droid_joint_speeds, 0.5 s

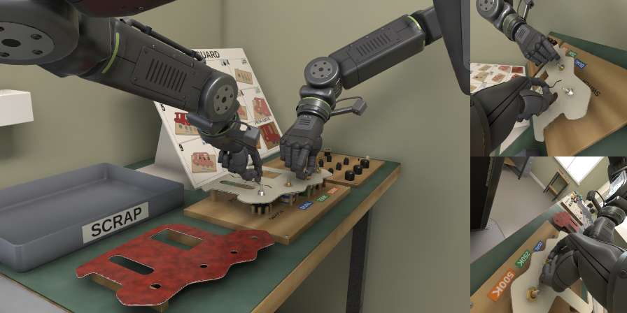R joints 82 35 -114 88 130 -48 -85, 448 -77 29, -2 4 -100, -39 92 5, 2, tips 15 30 89, 15 51 90, 6 37 57, -8 34 52, -17 33 47. L joints 73 43 -103 107 55 -32 9, 474 58 35, 14 0 -99, -38 92 -5, 0, tips 27 -66 80, 24 -92 101, 5 -33 54, -8 -32 50, -19 -32 46. Torso joints 791. Base. Camera -68 461 273, 78 -57 -26, -59 -81 1

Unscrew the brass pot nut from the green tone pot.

[-0.01, -0.15, 0.00, -0.18, 0.00, -0.30, -0.32, 0.95, -0.002, -0.020, 0.008, -0.002, 0.014, 0.007, 0.000, 0.000, 0.003, 0.000, 0.000, 0.003, -0.001, 0.000, 0.002, -0.01, 0.00, 0.00, 0.00, -0.02, 0.00, 0.01, 1.00, 0.000, 0.000, 0.000, 0.000, 0.000, 0.000, 0.000, 0.000, 0.000, 0.000, 0.000, 0.000, 0.000, 0.000, 0.000, 0.004, 0.000, 0.000, 0.000]
